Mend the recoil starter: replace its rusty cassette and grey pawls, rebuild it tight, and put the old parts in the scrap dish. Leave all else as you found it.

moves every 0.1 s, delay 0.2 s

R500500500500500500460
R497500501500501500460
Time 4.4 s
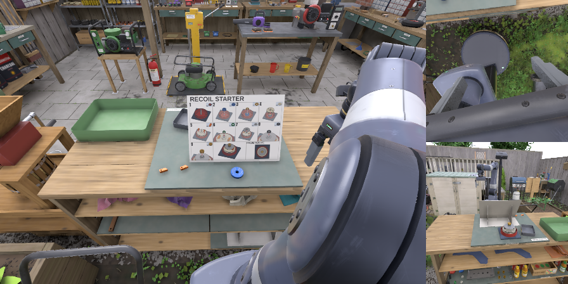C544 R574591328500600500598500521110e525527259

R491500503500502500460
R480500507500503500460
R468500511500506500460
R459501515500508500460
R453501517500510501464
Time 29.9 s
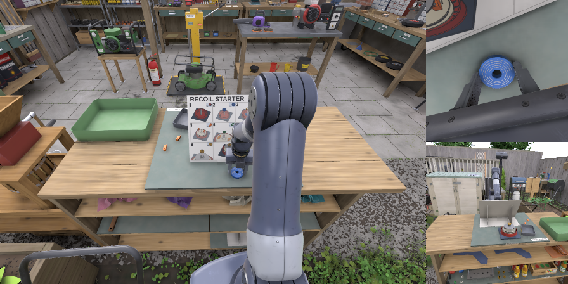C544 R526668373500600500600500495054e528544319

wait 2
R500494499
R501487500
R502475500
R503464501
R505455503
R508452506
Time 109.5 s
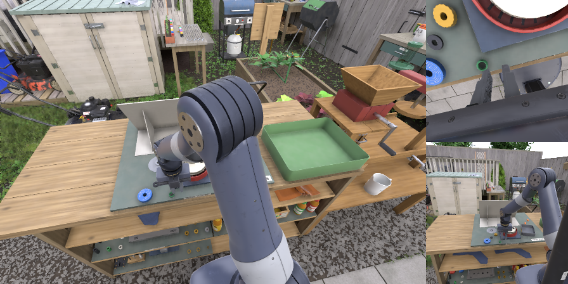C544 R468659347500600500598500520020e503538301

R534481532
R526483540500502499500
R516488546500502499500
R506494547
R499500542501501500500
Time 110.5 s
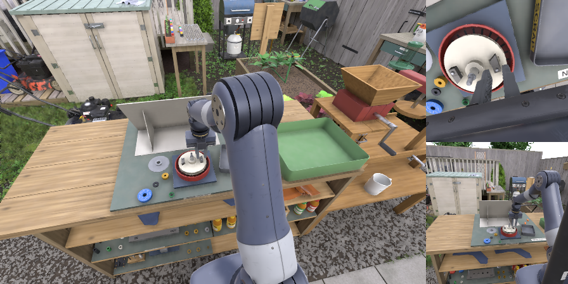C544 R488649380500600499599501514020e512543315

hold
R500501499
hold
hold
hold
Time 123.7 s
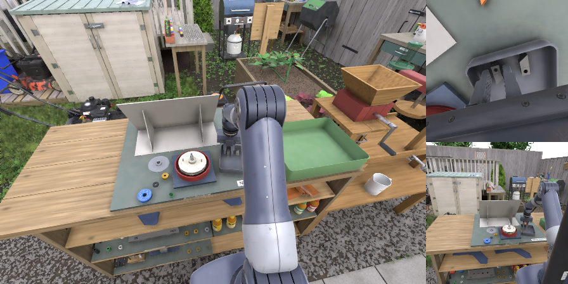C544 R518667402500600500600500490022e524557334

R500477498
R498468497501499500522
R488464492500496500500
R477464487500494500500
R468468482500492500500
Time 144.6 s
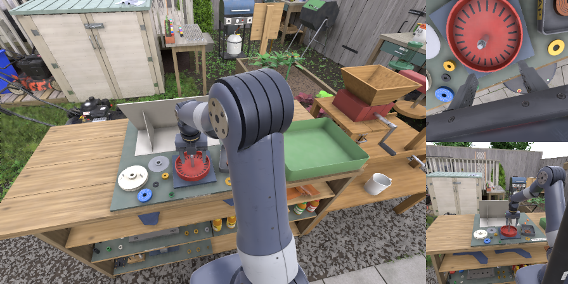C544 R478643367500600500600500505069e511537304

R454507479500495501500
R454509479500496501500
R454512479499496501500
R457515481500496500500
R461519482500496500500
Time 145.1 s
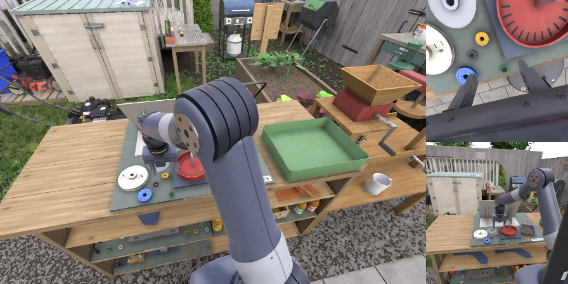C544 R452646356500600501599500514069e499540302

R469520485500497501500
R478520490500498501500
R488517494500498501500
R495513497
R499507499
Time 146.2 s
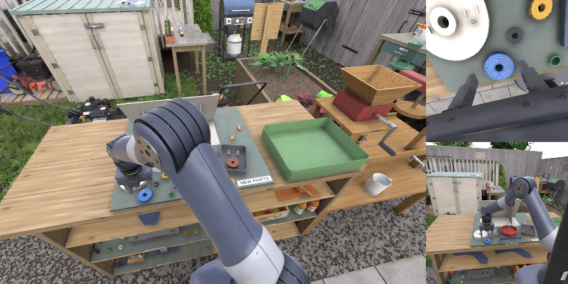C544 R431660347500600500598500521069e484549304

R502515498
R502512499
R501507499
hold
R501500500
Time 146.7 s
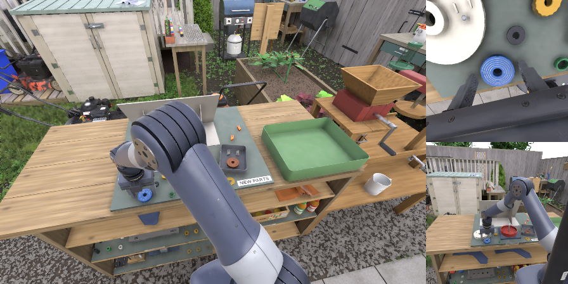C544 R432667346500600500598500521069e482552306

R501499500500500500460
R501499500500500500460
R501499500500500500460
R501499500500500500460
R501499499500500500490
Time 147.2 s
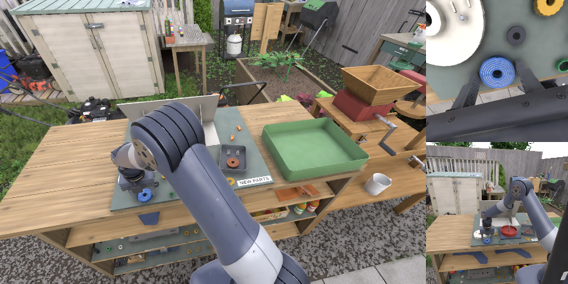C544 R432668346500600500598500521057e481552306

R501499499500500500490
R501499499500500500490
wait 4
R502493500
R504484502
R511473507
R520467513
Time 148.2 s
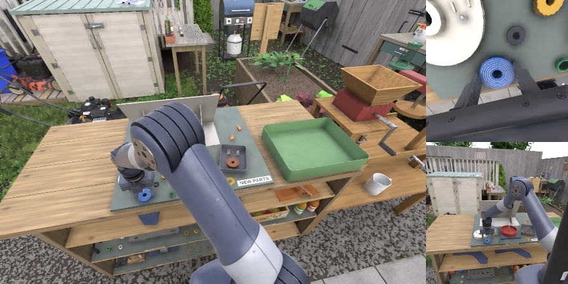C544 R432667346500600500598500521054e482552306

R529465520
R536466525
R539469528
R540473528
R541476530
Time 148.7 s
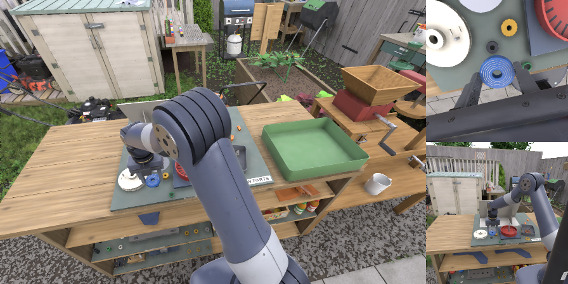C544 R444651355500600500598500521054e493544304

R542478530
R542482530
R540486528
R534492524
R527498519
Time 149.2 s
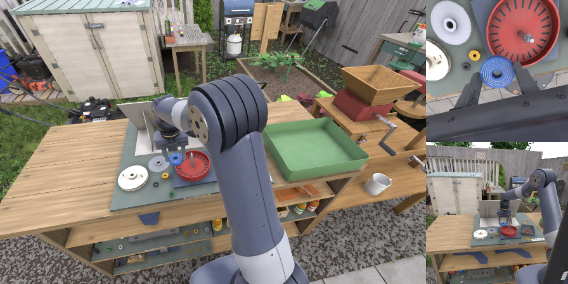C544 R466639371500600500598500521054e505540307

R517504512
R509507505
hold
hold
hold
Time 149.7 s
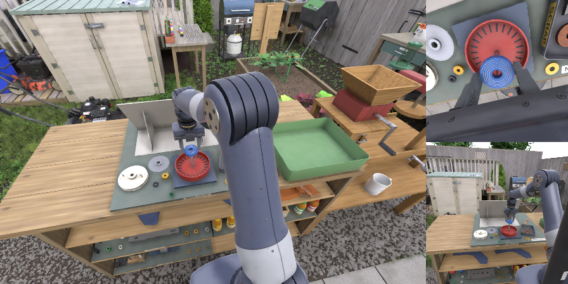C544 R478638380500600500598500521054e510541311

hold
R500505500
R500512500
R500515500
R500515500
R500515499
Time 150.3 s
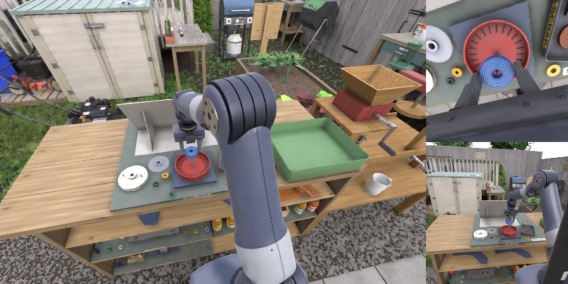C544 R478641380500600500598500521054e509542312

R501516499
R501522499
R501528500
R501528500
R501525499
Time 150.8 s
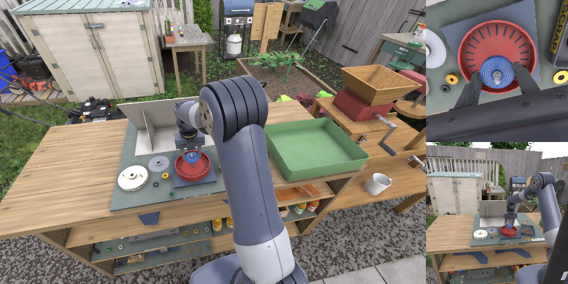C544 R477651380500600500598500521054e507545316

R501517499
R500509500
R501503499
R501501499
hold
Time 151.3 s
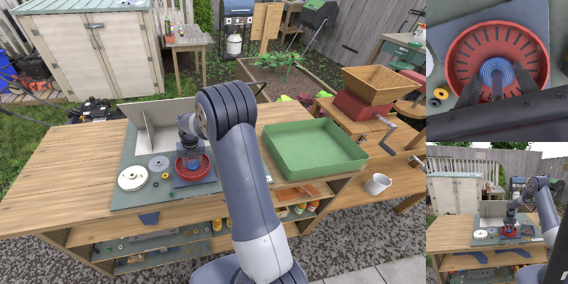C544 R477663380500600500598500521054e505550321

hold
R501501499500500500514
hold
hold
hold
R501496499
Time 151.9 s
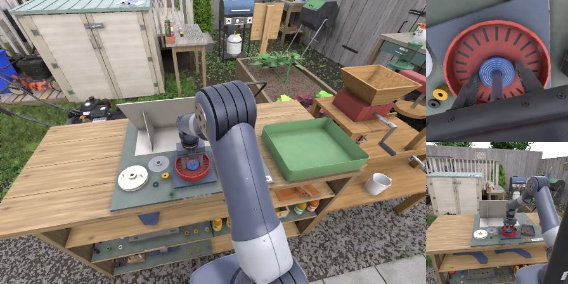C544 R477663380500600500598500521066e505550321

R501490499
R501481499
R500471500
R500464500
R501462499
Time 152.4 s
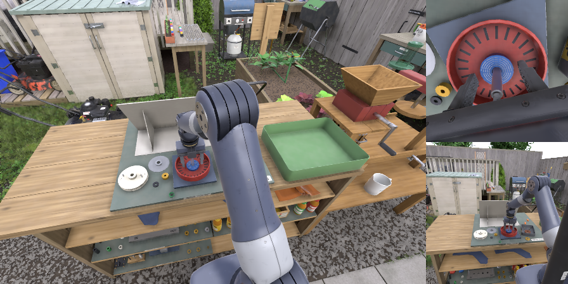C544 R478659380500600500598500521068e506548319

R504465498
R507471497
R517480492500500500484
R531491486
R542501482
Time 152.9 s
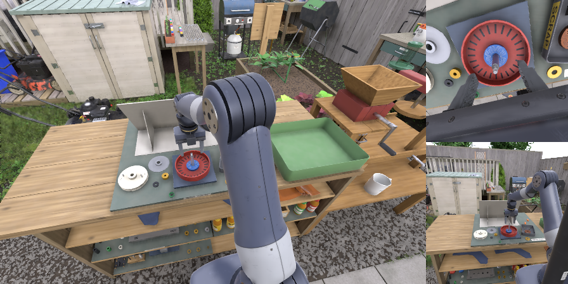C544 R479641380500600500598500521068e510542312

R546509480
R546515480
R545519481
R541523482500501500500
R536526484
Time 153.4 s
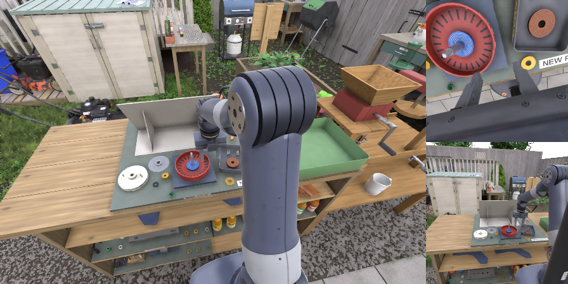C544 R499643371500600500598500521052e519535304

R528526488
R519525491
R511520495
R505514497
R502507499
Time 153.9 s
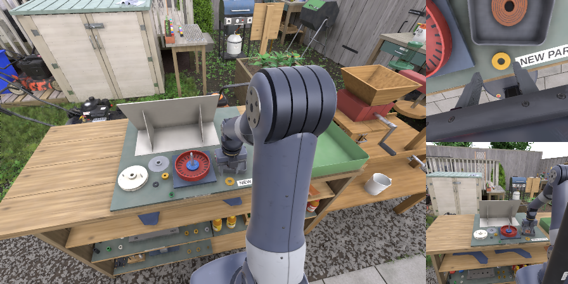C544 R516656363499600500598501520052e525536305

hold
R501500500
hold
hold
hold
hold
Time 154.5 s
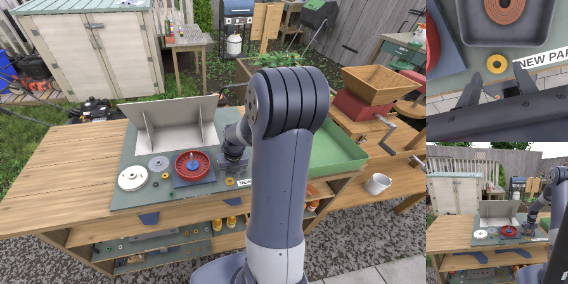C544 R518661363500600500598500520052e525537308

R500500500
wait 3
R500505499
R500511499
R500516500499500500500
R501517500
R501514500
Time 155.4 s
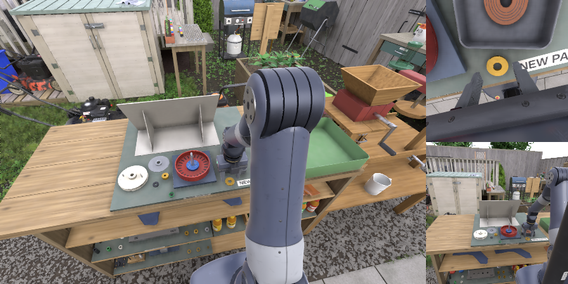C544 R517664363500600500598500520052e524538310

R501508499
R500503499
hold
hold
R501499499500500500460
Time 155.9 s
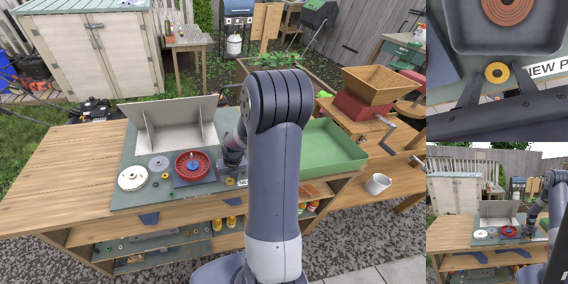C544 R517669363500600499598500520052e524541315

R501499499500500500460
R501500499500500500460
R500500500500500500460
hold
hold
hold
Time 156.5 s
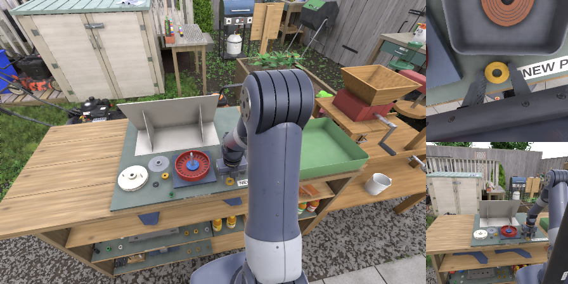C544 R517669363500600499598500520038e524541315

R500495499
R499488500
R494478502
R488469505
R479465509
R471465512
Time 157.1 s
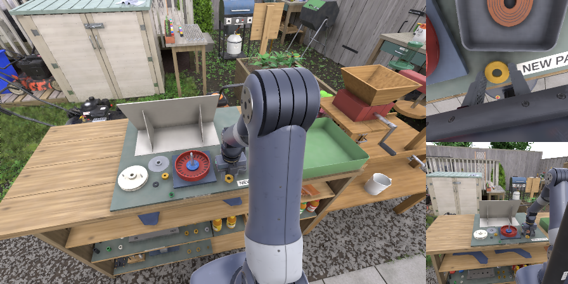C544 R515662363500600499598500520038e524539311

R466468514
R463470515
R461473516
R461476516
R463481516
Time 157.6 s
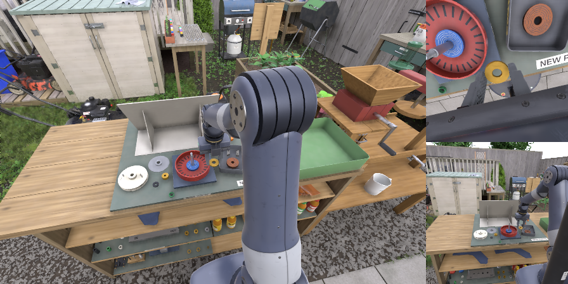C544 R498645371500600499598500520038e519536305

R465486515
R471494512
R478500509
R487504505
R495505502
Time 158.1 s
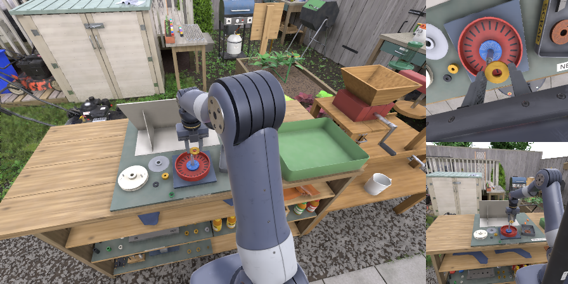C544 R480638379500600499598500520038e511540310

R499503500
hold
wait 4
R502499499
hold
hold
